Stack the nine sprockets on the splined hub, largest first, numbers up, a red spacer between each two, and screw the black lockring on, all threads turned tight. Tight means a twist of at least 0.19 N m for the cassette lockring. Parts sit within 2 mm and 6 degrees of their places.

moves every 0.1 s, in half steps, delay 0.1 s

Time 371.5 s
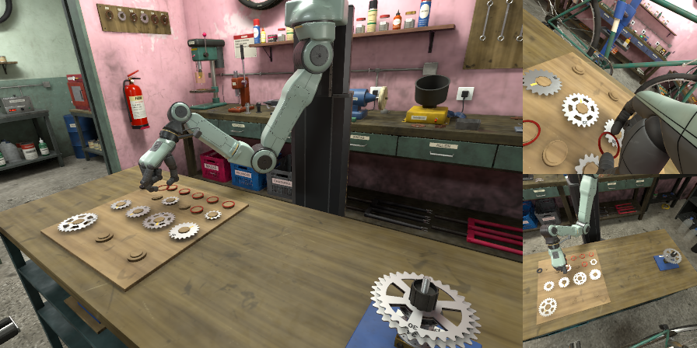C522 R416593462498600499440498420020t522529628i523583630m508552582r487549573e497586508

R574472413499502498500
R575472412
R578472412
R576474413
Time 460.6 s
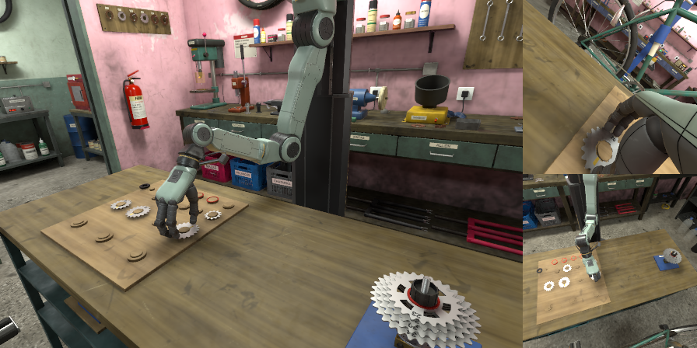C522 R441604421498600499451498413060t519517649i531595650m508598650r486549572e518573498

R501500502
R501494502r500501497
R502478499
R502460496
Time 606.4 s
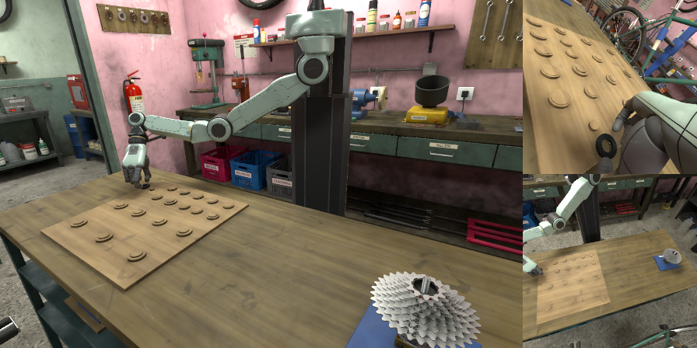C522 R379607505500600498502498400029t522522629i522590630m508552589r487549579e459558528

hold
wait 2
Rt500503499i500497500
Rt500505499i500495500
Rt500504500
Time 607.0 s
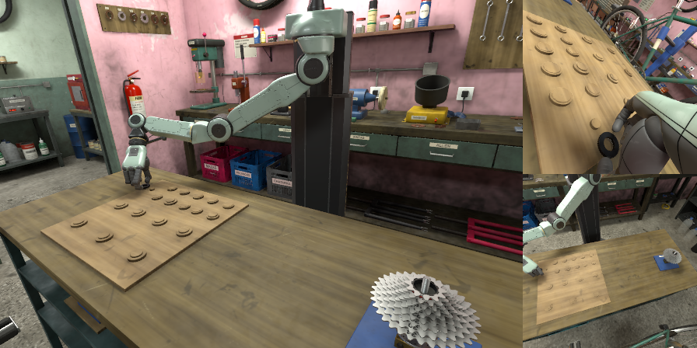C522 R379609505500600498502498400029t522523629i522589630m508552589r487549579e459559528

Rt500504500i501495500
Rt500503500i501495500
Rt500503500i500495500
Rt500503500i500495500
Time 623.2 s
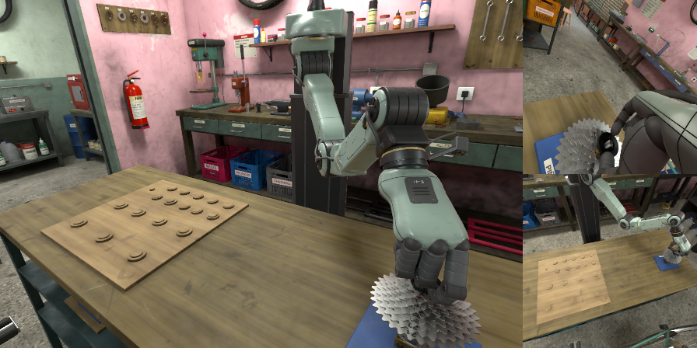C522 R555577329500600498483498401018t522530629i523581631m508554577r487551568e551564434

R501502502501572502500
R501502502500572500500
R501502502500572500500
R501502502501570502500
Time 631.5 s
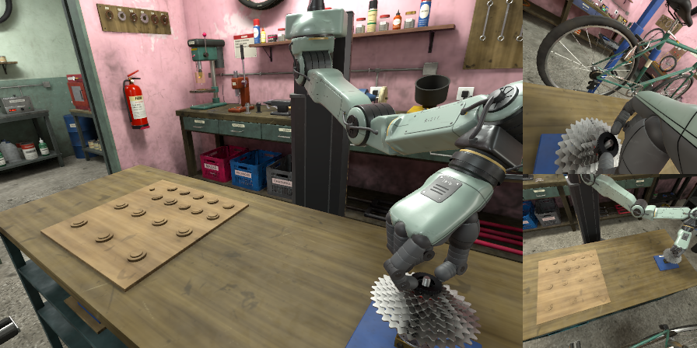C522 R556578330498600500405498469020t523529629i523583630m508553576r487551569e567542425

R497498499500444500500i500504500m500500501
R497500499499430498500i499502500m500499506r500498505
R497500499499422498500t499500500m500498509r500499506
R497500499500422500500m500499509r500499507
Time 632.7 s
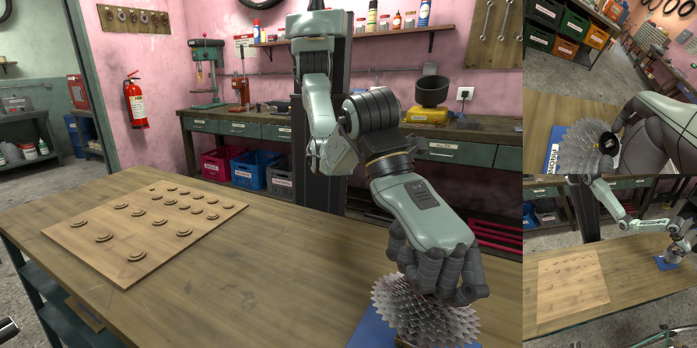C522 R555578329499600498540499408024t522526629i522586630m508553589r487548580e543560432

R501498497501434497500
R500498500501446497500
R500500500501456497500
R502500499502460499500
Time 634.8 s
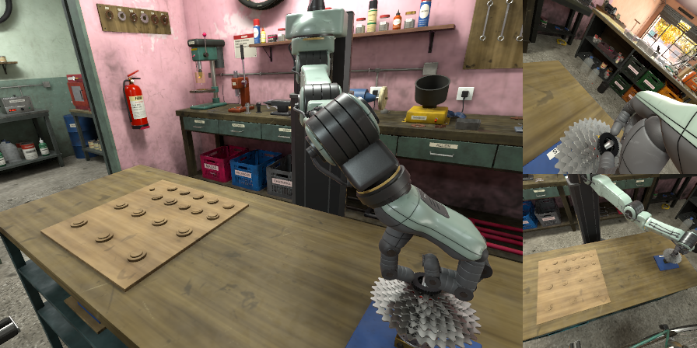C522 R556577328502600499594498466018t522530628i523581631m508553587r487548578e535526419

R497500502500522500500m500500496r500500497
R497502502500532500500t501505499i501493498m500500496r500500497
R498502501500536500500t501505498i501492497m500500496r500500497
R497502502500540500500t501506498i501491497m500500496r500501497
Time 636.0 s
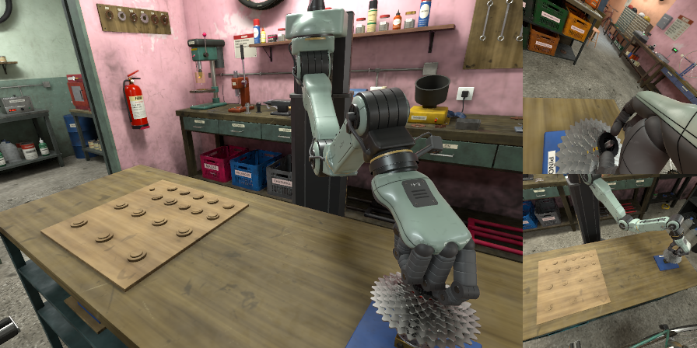C522 R555577329501600498508498400018t522531629i523581631m508554576r487551568e546564434

R499502503501574502500
R501502504501574502500
R501502504501572502500
R502502503501572502500
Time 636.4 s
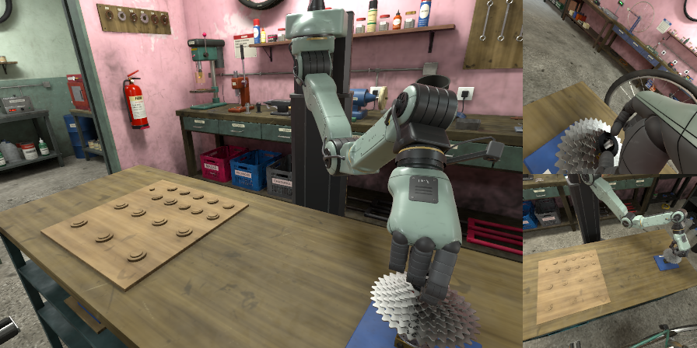C522 R555577329499600498454498411018t523531629i523581631m508554576r486552567e556563434

R502502503501572502500
R501502502501570502500
R501502502501564502500
R501502502501554502500
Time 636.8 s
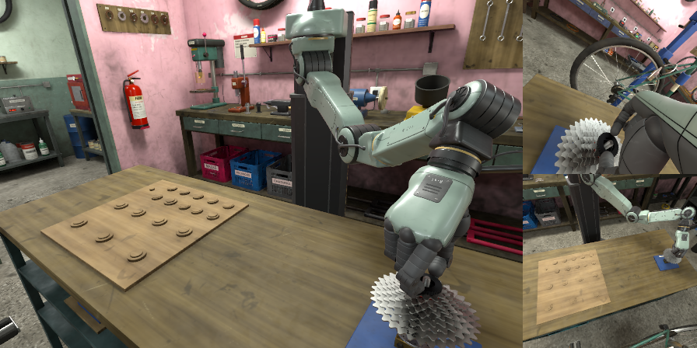C522 R556577330499600499415498448018t523531629i523581631m508554576r486552567e564553429

R503502501500546500500
R501502502500540500500
R501502502500532500500
R501502502500522500500
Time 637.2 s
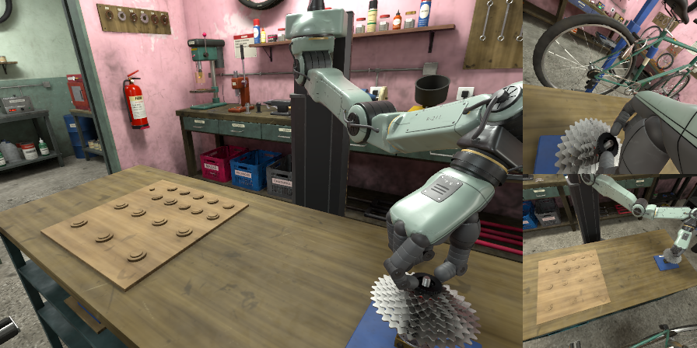C522 R556577330498600500402498479018t523531629i523581631m508554576r486552567e568538424

hold
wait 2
Rt500503499i501495498
R500502500t499500500i500499500
R500502500500486500500t500499500i500501500
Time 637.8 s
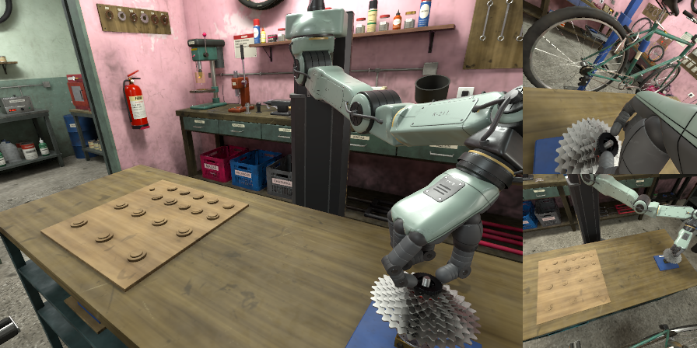C522 R556577330498600500401498486018t523531629i523581631m508554576r486552567e568531422

R500502500500472500500
R500502500500462500500t500498500i500502500
R499500498500456500500t500498500i500502500
R499500498500454500500t500496500i499505500
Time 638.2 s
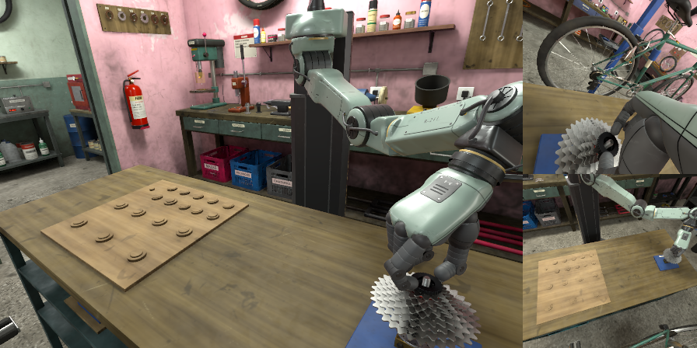C522 R556578330498600500405498469020t523529629i523582631m508554576r486552567e567542425

R497500499500444500500i499505500
R497500499500430500500i500503500
R497500499500424500500m500499505r500498504
R496500498499422498500i500499499m500500507r500499506
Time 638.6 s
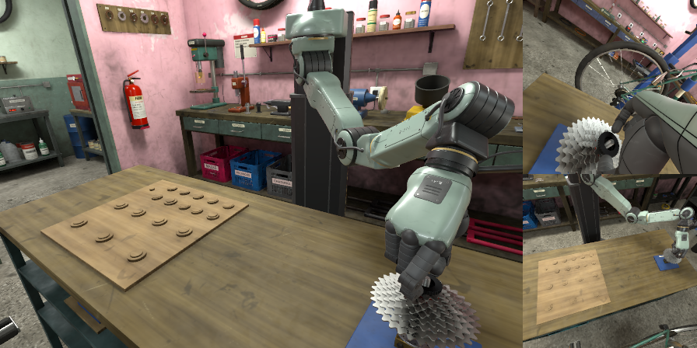C522 R556578330498600499427498431026t523526629i522588631m508554576r486552567e562557431

R496500498499420498500m500500507r501499506
R498498497499420498500m500500507r501499507
R499498496499420498500t499501500m500499506r500499506
R499500498501418497500r500499505
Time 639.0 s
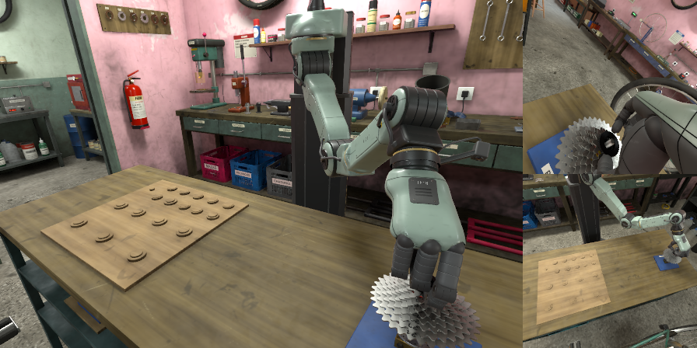C522 R555578329498600498480498402026t523525629i522587630m508554585r487550575e553565435

R499500498501418497500m500499502
R498498497501420497500
R499498496501424497500
R501498497501428497500
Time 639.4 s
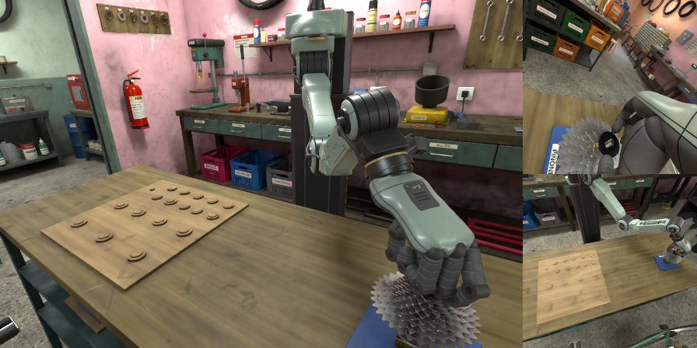C522 R555578329499600498541499409024t522526629i522587630m508552589r487549579e542560432

R502498499501436497500
R500498500501446497500
R502498499502456499500
R502500499500460500500
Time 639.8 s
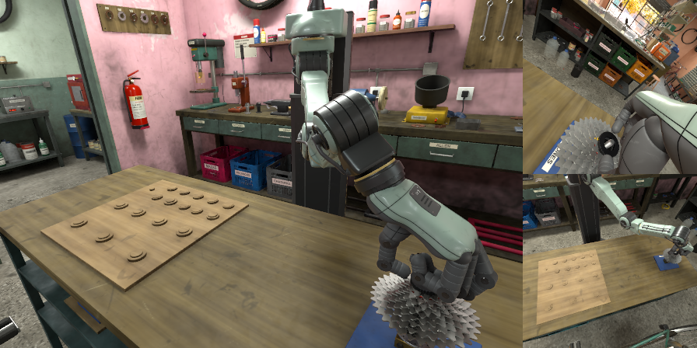C522 R556578328501600498579498439024t522526629i522587630m508552589r487549579e536547425

R500500500500466500500
R500498500500472500500
R500496500500480500500
hold
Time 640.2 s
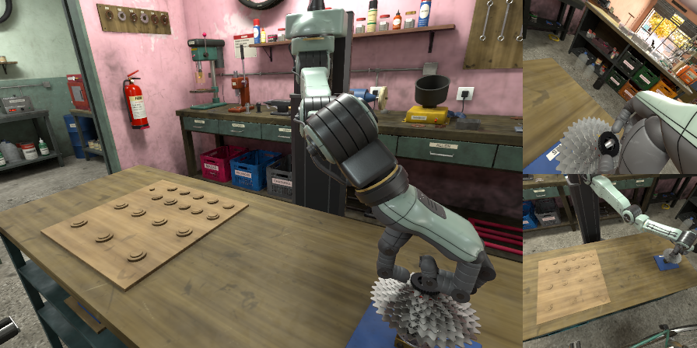C522 R556578328501600499593499462024t522526629i522587630m508552589r487549579e535531420

hold
R500502500500500500500
hold
hold
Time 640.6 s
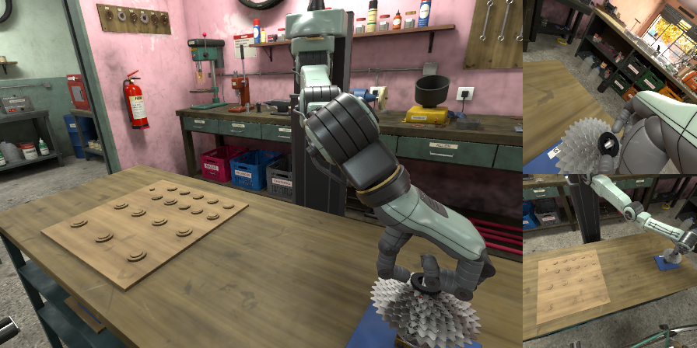C522 R556578328501600499594499466024t522526629i522587630m508552589r487549579e535527419

Rt500503500i500497500
Rt500505500i500495500
hold
Ri500495500
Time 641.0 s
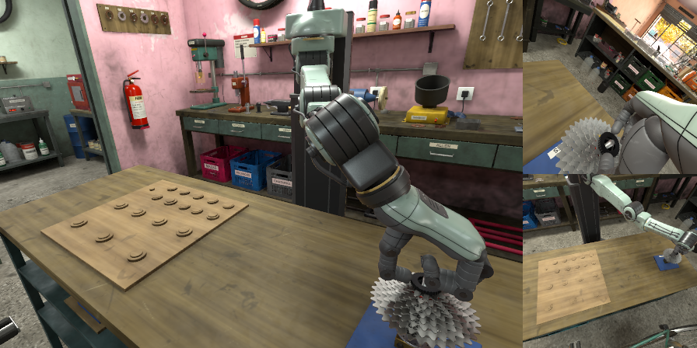C522 R556578328501600499594498466019t522529629i523583630m508552589r487549579e535527419

Rt500499499i500499499
Rt501501499i501497499m500500498r500500498
R499500498500504500500m500500496r500500496
R497500499500514500500t501503499i501496499
R498500501500524500500t500503499m500500496r500500497
R498502501500532500500t500503499i500496499m500500496r500500497
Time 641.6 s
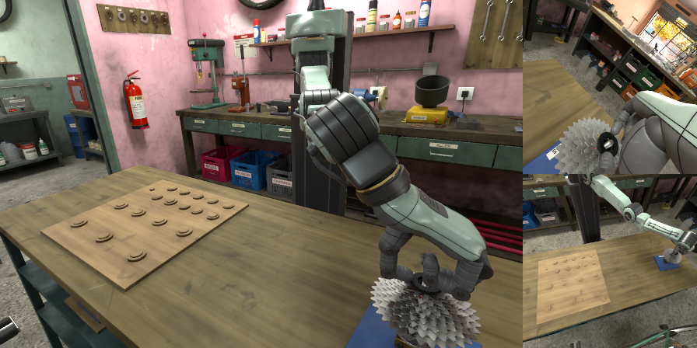C522 R556577328501600499592498461018t523530628i523582630m508552586r487549576e535531420

R499502503500538500500t500504499i500495499m500500496r500500497
R499502503500542500500t501504499i500495499m500500496r500501497
R499502503500550500500t502505498i501494498m500500496r500501497
R499502503500558500500t502506498i501493498r500501497
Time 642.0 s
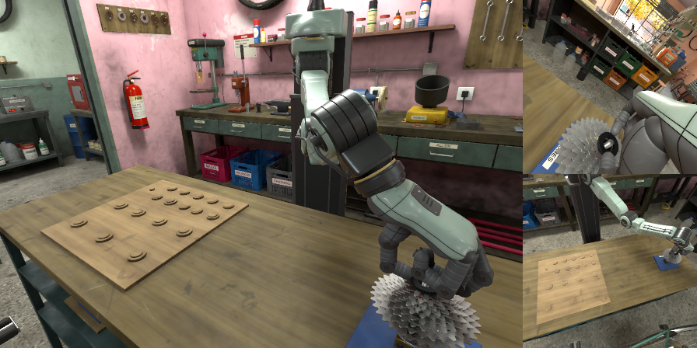C522 R556577328501600498578498437017t521530629i523581630m508552581r487549572e537547425

R499502503500566500500t502507498i501492498m500501498r500501497
R499502503500570500500m500501498
R499502503500572500500i501492497m500501498r500501498
R499504503500572500500
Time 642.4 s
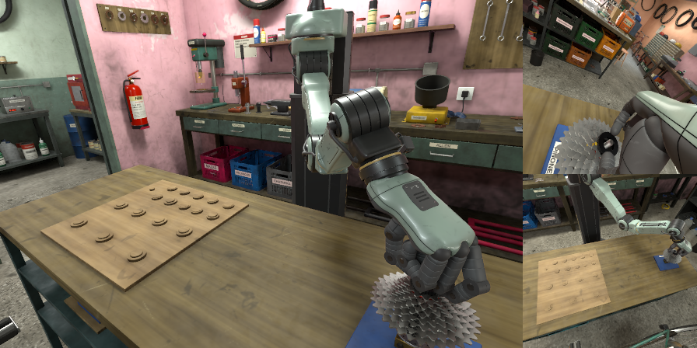C522 R555577329501600498539498408018t521531629i523581631m508553577r487550569e542560432

R499504503501574502500
R502502503501574502500
R502504503501572502500
R501504502501572502500
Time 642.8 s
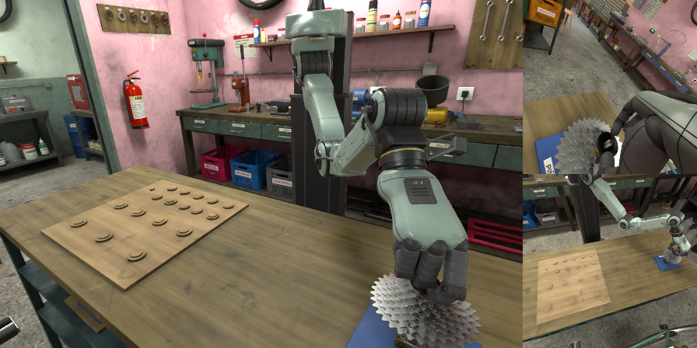C522 R555577329500600498484498401018t522531629i523581630m508554576r487551568e551565435

R501504502501574502500
R503502501501574502500
R503504501501572502500
R503504501501570502500
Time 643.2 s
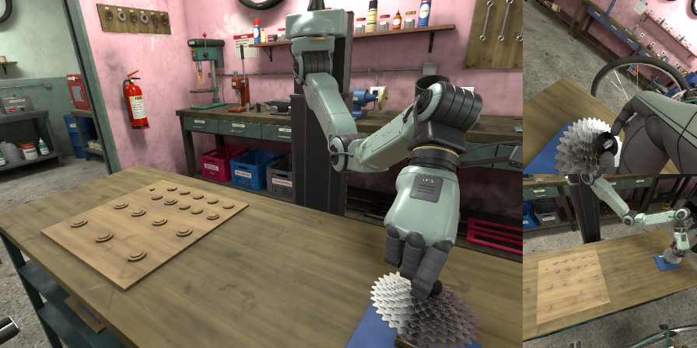C522 R555577330499600498434498424018t522531629i523581630m508554576r487551568e560559432

R503502501501562502500
R502502499501550502500
R502502499500544500500
R502502499500538500500
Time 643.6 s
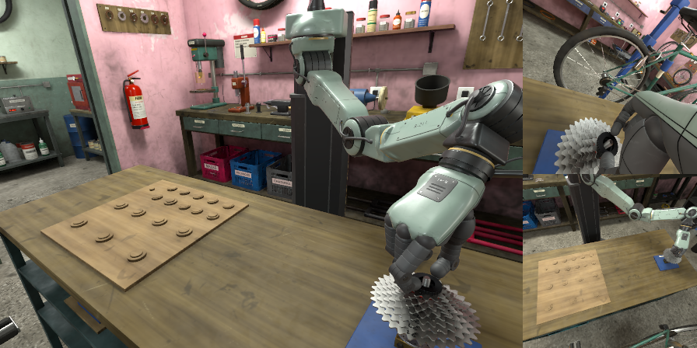C522 R556577330498600499409498459018t521531629i523581630m508554576r487551568e566546426

R502502499502530499500
R502502499502520499500
hold
R500502500500502500500
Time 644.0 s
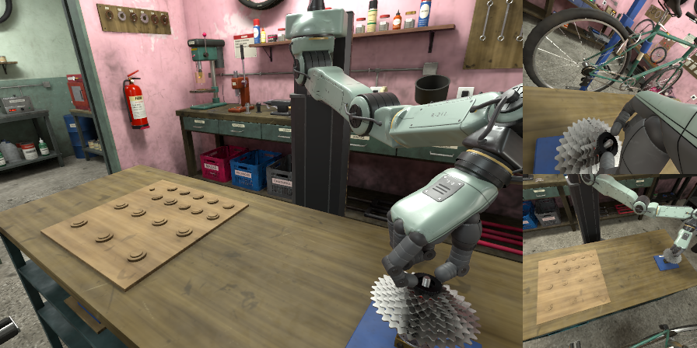C522 R556577330498600500401498484018t521530629i523581630m508554576r487551568e568532422

hold
Ri501493498r500501500
Rt501503499i501497499
Rt500499500i500499500r500499500
R499502498500490500500i500501500r500499500
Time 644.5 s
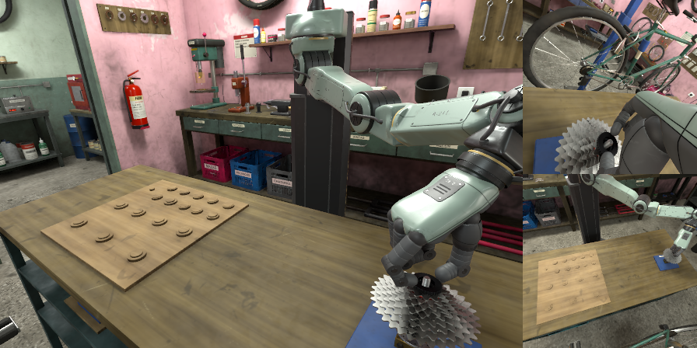C522 R556577330498600500401498486018t522530629i523581630m508554576r487552567e568532422

R499504498500478500500t500499500
R500502500500468500500t500499500i500502500
R500502500500458500500t500498500i500502500
R497502499500454500500t499496500i499504500
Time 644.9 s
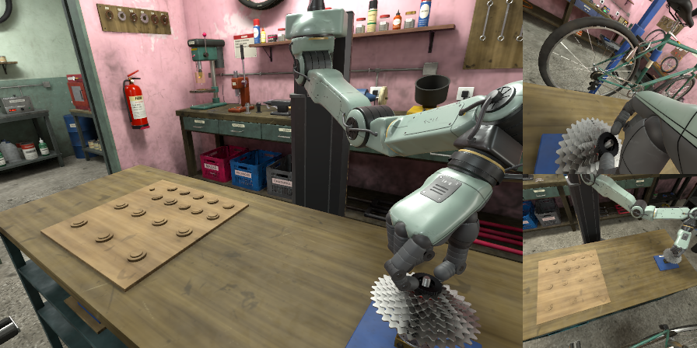C522 R556578330498600499404498472020t522529629i523582630m508554576r487551568e567541425

R497500499500446500500t500497500i499504500
R497500499500434500500m500500501r500500501
R497500499500424500500i500501500m500499506r500498506
R497500499500422500500m500498509r500497508
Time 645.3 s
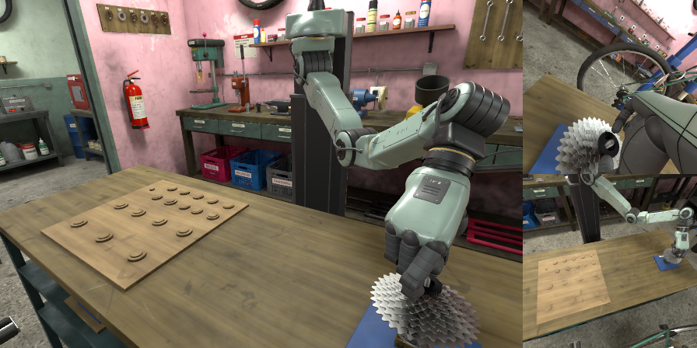C522 R556578330498600499429498429025t522526629i522587630m508554577r487551568e563556431

R496500498500422500500m500499509r500498508
R498500497499420498500m500500507r500500506
R498498497499418498500
R499498498501420497500r500500502
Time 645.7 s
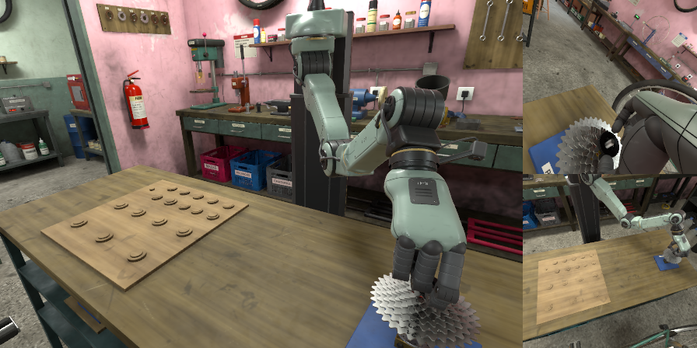C522 R555578329498600498483498402025t522526629i522587630m508552588r487548578e553564435

R499500498501420497500m500500501r500500501
R501500497501420497500
R499498496501422497500
R501498497501426497500
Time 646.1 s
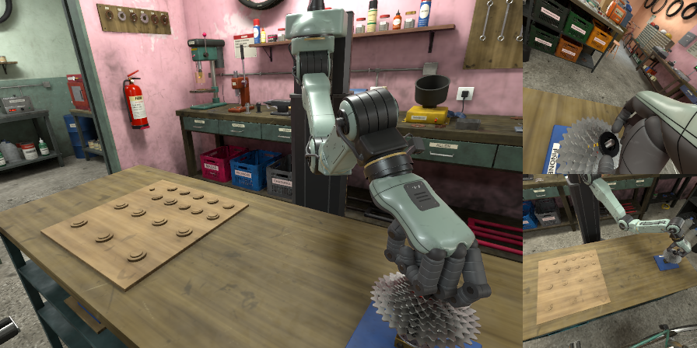C522 R556578329499600498543499410025t522526629i522587630m508552589r487548579e543561432

R499498498501432497500
R500498500501444497500
R502500499501454497500
R502500499502458499500
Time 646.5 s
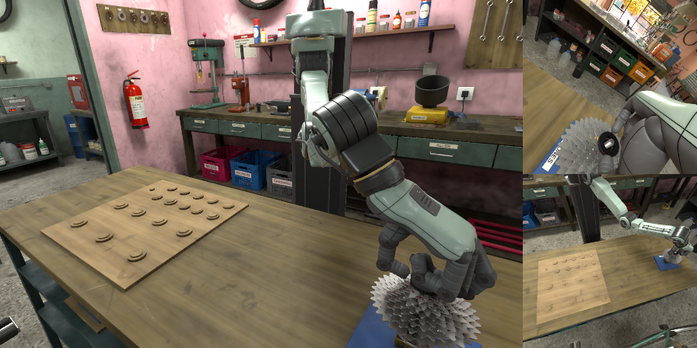C522 R556578328501600498580498440025t522526629i522587630m508552589r487548579e537548426

R499498498500464500500
R500498500500470500500
R500498500500478500500
hold
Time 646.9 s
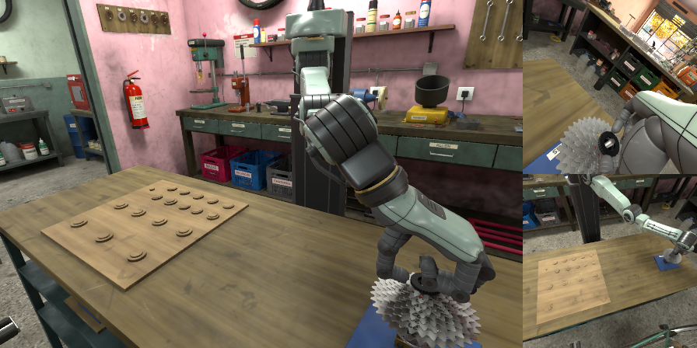C522 R556578328502600499593498463025t522526629i522587630m508552589r487548579e535532420

R500500500500498500500
hold
hold
Rt500503500i500497500
Rt501505500i501495500
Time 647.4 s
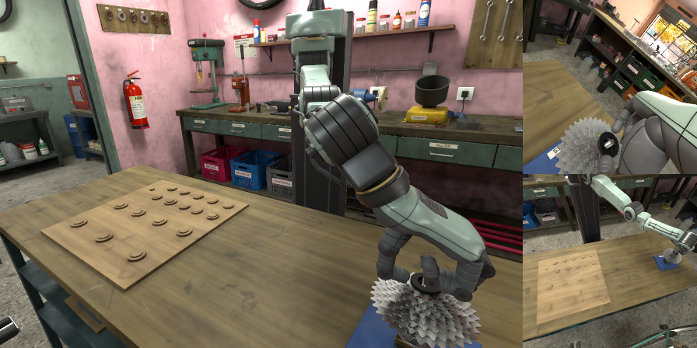C522 R556578328502600499594498465025t522526629i522587630m508552589r487548579e535527419

Ri501495500
Rt500503500i500495500
Rt500498499i500499499
Rt500501499i500497499m500500499r500500499
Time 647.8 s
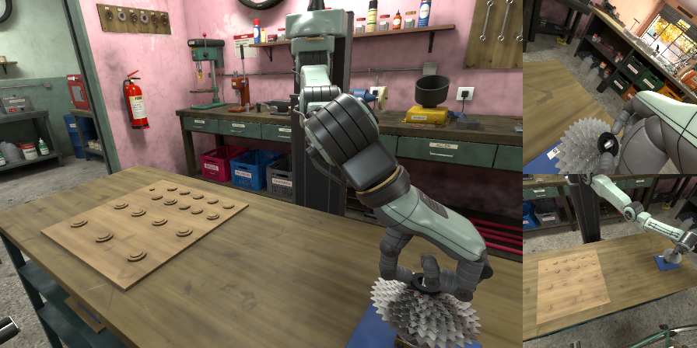C522 R556578328502600499594498465019t522529629i523583631m508552589r487548579e535527419

R498502501500504500500m500500497r500500497
R498500501500514500500t500503499i500496499m500500496r500500496
R498500501500524500500i501496499m500500496
R498502501500532500500t501503499i501496499m500500497r500501497
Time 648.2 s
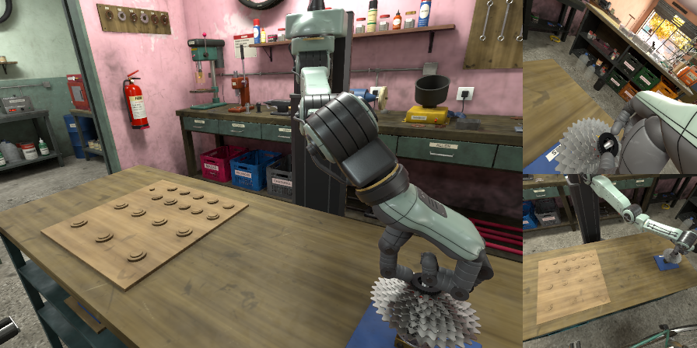C522 R556577328502600499592498461018t522530629i523582630m508552586r487548577e535532420

R498502501500538500500i501495499m500500497
R498502501500542500500t501504499m500501497r500501497
R498502501500550500500i501494498m500501497r500501497
R498504504500562500500t501505498i501493498m500501497r500501497
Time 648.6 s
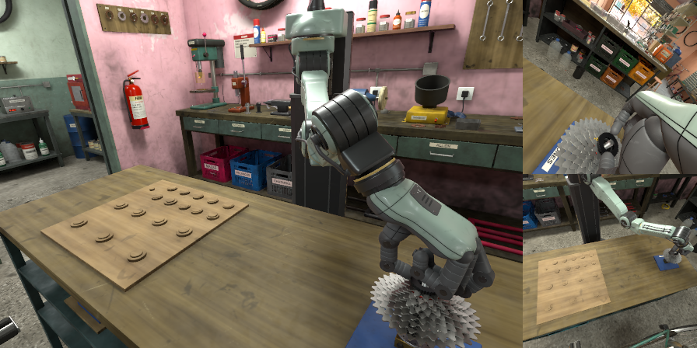C522 R556577328501600498578498437018t522530629i523582630m508553582r487550573e537547425

R498504504500572500500
R499504503500578500500t501506498i501492497m500500497r500501498
R499504503501580502500
R499504503501580502500m500500497r500501498
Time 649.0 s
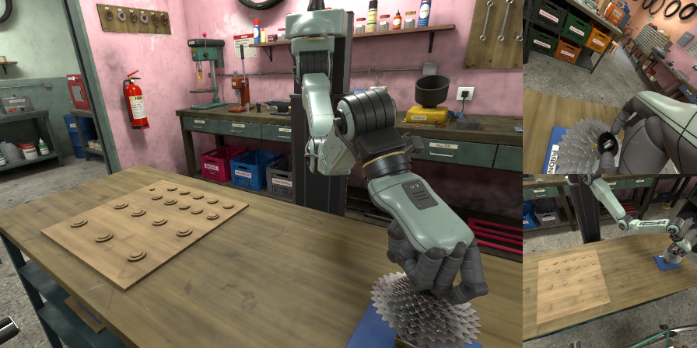C522 R555577329501600498528498404019t522530629i523582631m508553578r487551570e543561432

R499504503500580500500
R501504504500580500500
R502504503501580502500
R502504503501580502500
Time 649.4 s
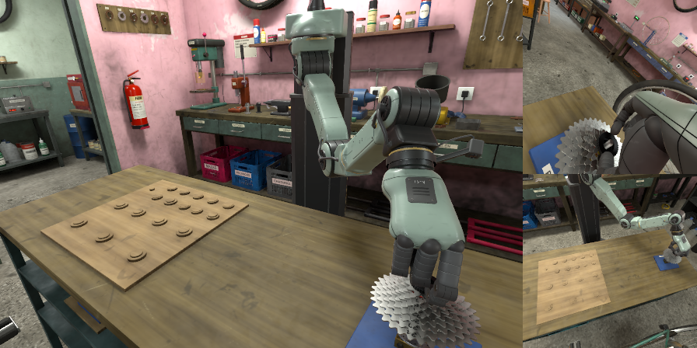C522 R555577329500600498468498405019t522530629i523582630m508554576r487552568e553565435

R502504503501580502500
R501504502501578502500
R501502502501574502500
R501502502501562502500
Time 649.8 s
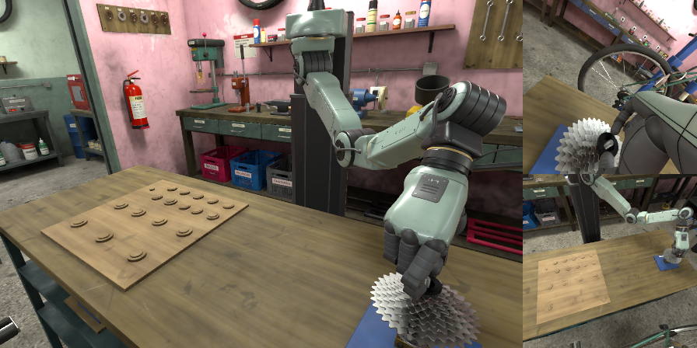C522 R556577330499600498420498440019t522530629i523582630m508554576r487552568e562557431

R503502501503552501500
R502502499503546501500
R502502499500538500500
R500502500500530500500
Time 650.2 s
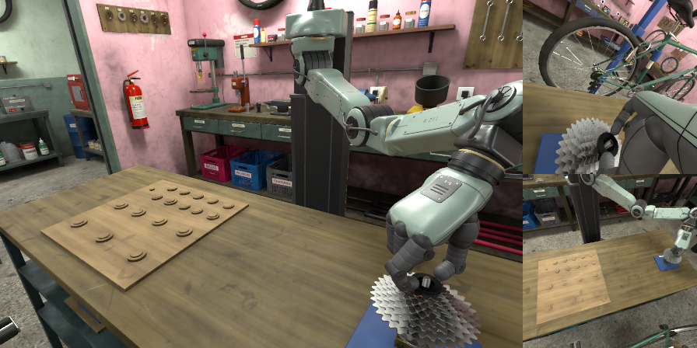C522 R556577330498600500403498475019t522530629i523582630m508554576r487552568e567540424

R500502500500516500500
Rt501506498i500493498m500501500r500500499
Rt501505498i500494498
Rt501506498i501493498
